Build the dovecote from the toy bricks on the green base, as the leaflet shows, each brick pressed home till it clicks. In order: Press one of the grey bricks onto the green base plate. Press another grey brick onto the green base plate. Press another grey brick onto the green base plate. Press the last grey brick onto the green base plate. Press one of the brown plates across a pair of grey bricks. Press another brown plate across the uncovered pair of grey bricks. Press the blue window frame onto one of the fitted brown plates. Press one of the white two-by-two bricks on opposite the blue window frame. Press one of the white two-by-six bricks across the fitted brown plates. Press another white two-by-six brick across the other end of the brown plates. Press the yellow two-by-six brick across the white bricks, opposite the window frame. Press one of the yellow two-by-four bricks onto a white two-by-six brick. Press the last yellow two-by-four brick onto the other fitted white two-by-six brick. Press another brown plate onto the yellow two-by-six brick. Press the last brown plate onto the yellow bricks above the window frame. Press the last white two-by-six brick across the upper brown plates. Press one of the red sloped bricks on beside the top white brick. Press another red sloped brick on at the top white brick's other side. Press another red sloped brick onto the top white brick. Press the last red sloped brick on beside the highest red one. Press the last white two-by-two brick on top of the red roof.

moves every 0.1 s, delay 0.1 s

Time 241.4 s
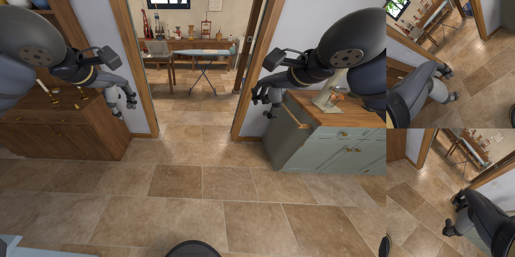C543 R552560331500600500486500599026t516518607i516576608m506543574r490540566l479539560e621553285 L449559330500600500486500401043t515483624i523424625m507424625r490460566l478461559e379551283 E500543

B522500473
B528500467
R502501501 L502501502 B533499460
B537499453
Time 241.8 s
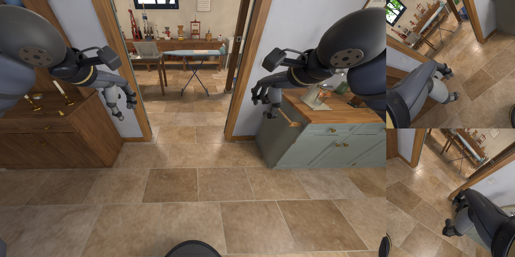C544 R552560331501600500486500599026t516518607i516576608m506543574r490540566l479539560e623553284 L449559330500600500486500401043t515483624i523424625m507424625r490460566l478461559e381551287 E500543

B542498448
B547498444
L501500502 B552497439
B555497434
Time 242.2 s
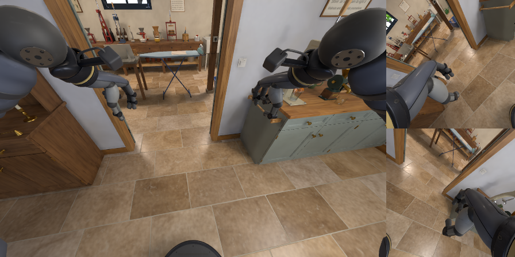C543 R552560330501600500486500599026t516518607i516576608m506543574r490540566l479539560e622553285 L449560330500600500486500401043t515483624i523424625m507424625r490460566l478461559e379551284 E500543

B559496430
R502500500 B562496427
B565496424
B567495421
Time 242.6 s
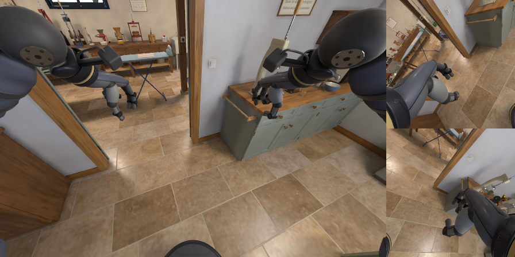C544 R552560330501600500486500599026t516518607i516576608m506543574r490540566l479539560e624553284 L449560330500600499486500401043t515483624i523424625m507424625r490460566l478461559e382551290 E500543

L502500501 B569495417
B570494416
B571494415
B572494415
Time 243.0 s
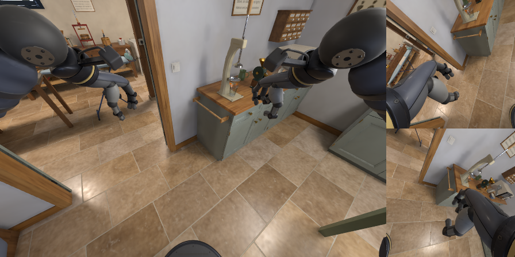C544 R552560330501600500486500599026t516518607i516576608m506543574r490540566l479539560e625552284 L449560330500600499486499401043t515483624i523424625m507424625r490460566l478461559e383551291 E500543

B572494417
B572494416
B571494417
R502500499 B570494419
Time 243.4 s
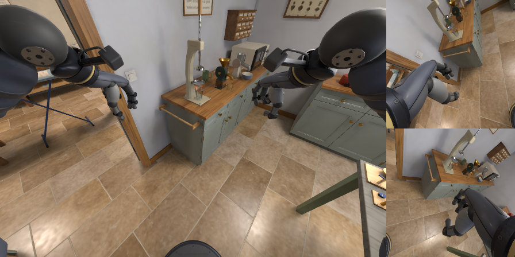C544 R552560330501600500486500599026t516518607i516576608m506543574r490540566l479539560e624553284 L449560330500600499486499401043t515483624i523424625m507424625r490460566l478461559e382551291 E500543

B568494421
B566495423
B563495427
B560495430
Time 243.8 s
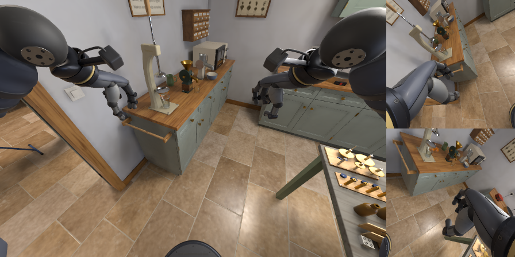C544 R552560330500600500486500599026t516518607i516576608m506543574r490540566l479539560e624553283 L449560330500600499486499401043t515483624i523424625m507424625r490460566l478461559e382551290 E500543

L500499498 B557496433
B554496439
B549496443
R500499499 B545497448
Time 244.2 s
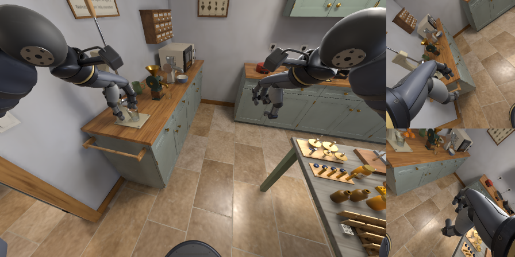C544 R552560330500600500486500599026t516518607i516576608m506543574r490540566l479539560e622553284 L449560330500600499486499401043t515483624i523424625m507424625r490460566l478461559e380551283 E500543

B540497455
B535498461
B530498467
R499499498 L499499497 B525498474
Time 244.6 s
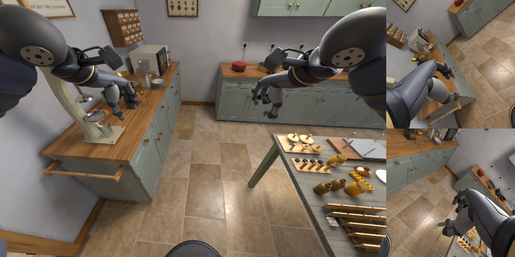C544 R552560330500600500486500599026t516518607i516576608m506543574r490540566l479539560e622552283 L449560330500600499486499401043t515483624i523424625m507424625r490460566l478461559e379551283 E500543

B519499481
B513499489
R498499498 L498499497 B508499493
hold
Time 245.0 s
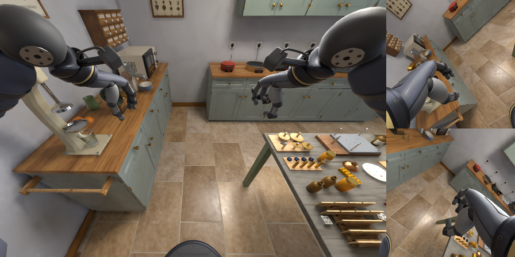C544 R552560330500600500486500599026t516518607i516576608m506543574r490540566l479539560e621552284 L449560329500600499486499401043t515483624i523424625m507424625r490460566l478461559e379551283 E500543

hold
L500500499
hold
hold
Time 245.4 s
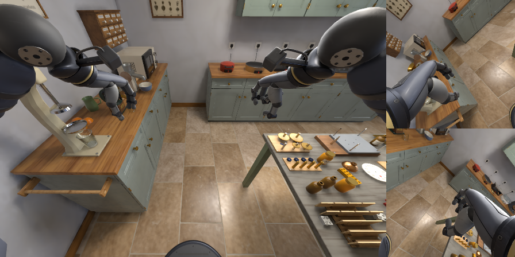C544 R552560331500600500486500599026t516518607i516576608m506543574r490540566l479539560e621552285 L449559330500600500486500401043t515483624i523424625m507424625r490460566l478461559e379551283 E500543

hold
hold
hold
B500500500
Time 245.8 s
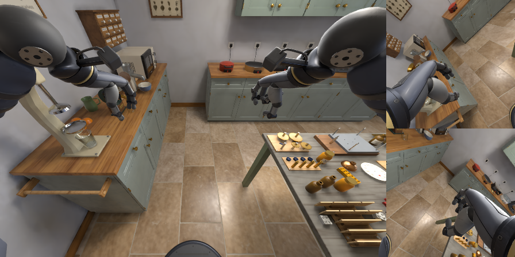C544 R552560331500600500486500599026t516518607i516576608m506543574r490540566l479539560e621552284 L449560330500600499486499401043t515483624i523424625m507424625r490460566l478461559e379551283 E500543

B502500497
B507500491
B514500483
B522500477
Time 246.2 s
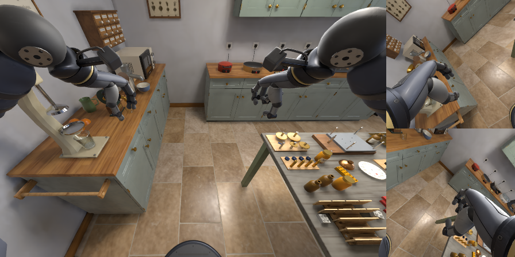C543 R552560331501600500486500599026t516518607i516576608m506543574r490540566l479539560e622553285 L449559330500600500486500401043t515483624i523424625m507424625r490460566l478461559e380551284 E500543

L502501504 B528500471
B534499465
R501501501 B540499456
B546499449
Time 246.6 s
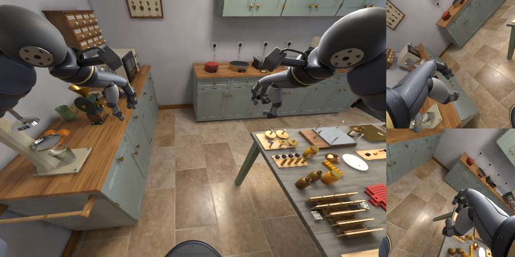C544 R552560331501600500486500599026t516518607i516576608m506543574r490540566l479539560e623552285 L449560330500600500486500401043t515483624i523424625m507424625r490460566l478461559e381551288 E500543

L502500501 B550498442
B554498434
B558497429
R502500501 L502500501 B561496424
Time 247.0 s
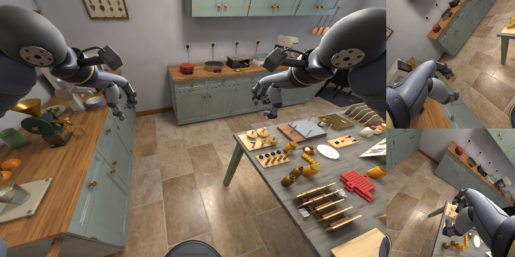C544 R552560330501600500486500599026t516518607i516576608m506543574r490540566l479539560e624553284 L449560330500600500486500401043t515483624i523424625m507424625r490460566l478461559e382551290 E500543

R502500500 B563496420
B565496419
B566495417
B567495415
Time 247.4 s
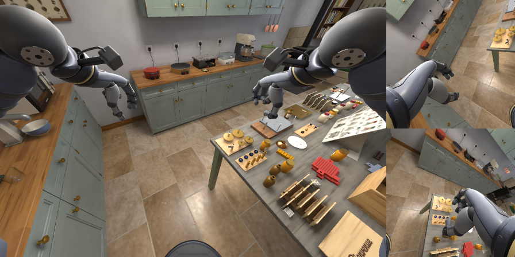C544 R552560330501600500486500599026t516518607i516576608m506543574r490540566l479539560e624552284 L449560330500600499486499401043t515483624i523424625m507424625r490460566l478461559e382551291 E500543

B566495418
B565495420
B562495421
B560496425
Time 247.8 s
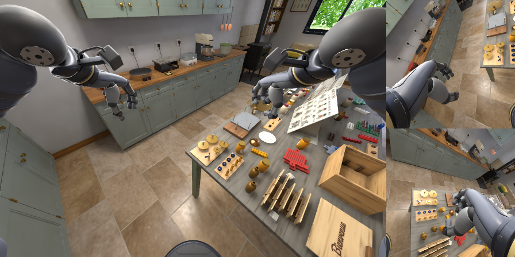C544 R552560330501600500486500599026t516518607i516576608m506543574r490540566l479539560e622552284 L449560330500600499486499401043t515483624i523424625m507424625r490460566l478461559e380551283 E500543

B557496430
B553496434
B548497439
B543497447
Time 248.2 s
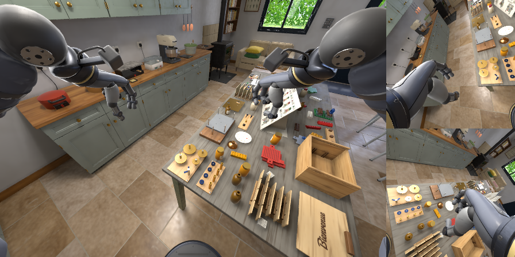C544 R552560330500600500486500599026t516518607i516576608m506543574r490540566l479539560e623552283 L449560330500600499486499401043t515483624i523424625m507424625r490460566l478461559e381551288 E500543

R500499498 B538498454
B532498462
B525498471
R499499498 B518499479
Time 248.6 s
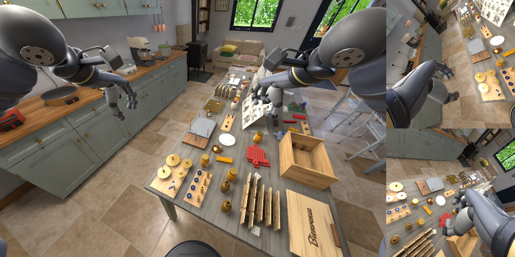C544 R552560330500600500486500599026t516518607i516576608m506543574r490540566l479539560e621552284 L449560330500600499486499401043t515483624i523424625m507424625r490460566l478461559e379551283 E500543

L498499497 B512499489
R498498497 B505499495
hold
hold
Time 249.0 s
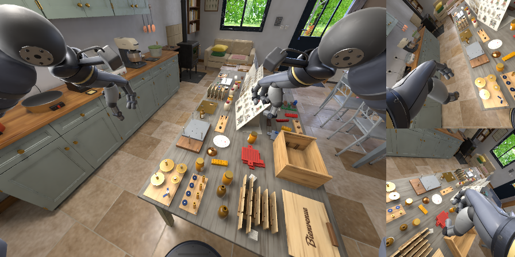C544 R552560330500600500486500599026t516518607i516576608m506543574r490540566l479539560e621552284 L449560330500600499486499401043t515483624i523424625m507424625r490460566l478461559e379551282 E500543

hold
L501500500
hold
hold
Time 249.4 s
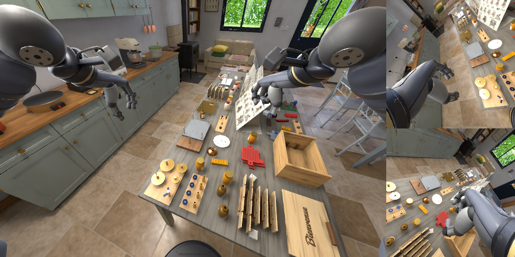C544 R552560331500600500486500599026t516518607i516576608m506543574r490540566l479539560e621552285 L449559330500600500486500401043t515483624i523424625m507424625r490460566l478461559e379551283 E500543

hold
R499500499
hold
B500500500
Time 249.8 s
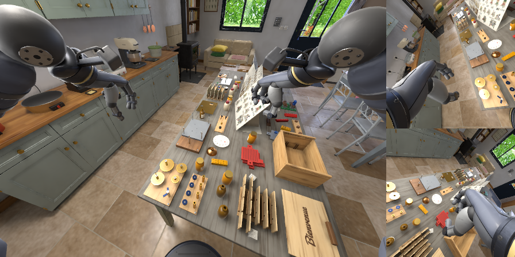C544 R552560331500600500486500599026t516518607i516576608m506543574r490540566l479539560e621552285 L449560330500600499486500401043t515483624i523424625m507424625r490460566l478461559e379551283 E500543

Rt512505502i499508504m500500505
Rt535522502i500528507m499508528r499500515l500499503
Rt549543492i505551499m498548550r497519543l497505526
Rt540558477i507551489m498593533r493568550l488536544
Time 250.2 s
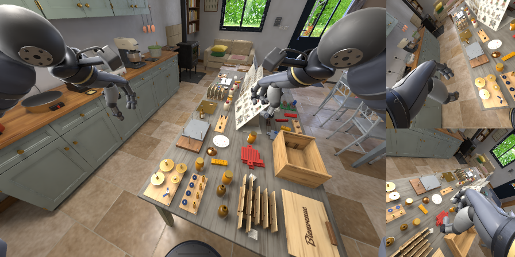C544 R552560330500600500486500599026t530524610i515587613m506543584r490539570l479539560e621552284 L449560330500600499486499401043t515483624i523424625m507424625r490460566l478461559e379551283 E500543

Rt512561467i508537483m500594502r493597519l478573527
Rt491547471i507517488m501559481r496579491l482575499
Rt489525483l494546484
Rt492506498i499492508m500499501r500509494l500515489
